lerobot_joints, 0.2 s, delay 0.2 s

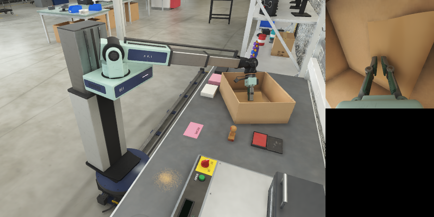R joints -48 79 211 202 -31 -88 17, 696 535 825, 30 -44 -84, -48 70 -54, 13. Torso joints 689. Base. Camera 922 -802 1558, -47 69 -55, 83 56 -1
{"j1.pos": -47.8, "j2.pos": 79.3, "j3.pos": 211.5, "j4.pos": 202.2, "j5.pos": -31.4, "j6.pos": -88.0, "j7.pos": 17.0, "grip.pos": 13, "t1.pos": 689.3, "forward.pos": 0.0, "left.pos": 0.0, "turn_left.pos": 0.0}

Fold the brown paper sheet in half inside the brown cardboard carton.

{"j1.pos": -43.1, "j2.pos": 80.8, "j3.pos": 202.6, "j4.pos": 193.4, "j5.pos": -14.4, "j6.pos": -83.3, "j7.pos": 10.8, "grip.pos": 14, "t1.pos": 689.2, "forward.pos": -0.1, "left.pos": 0.1, "turn_left.pos": 0.0}
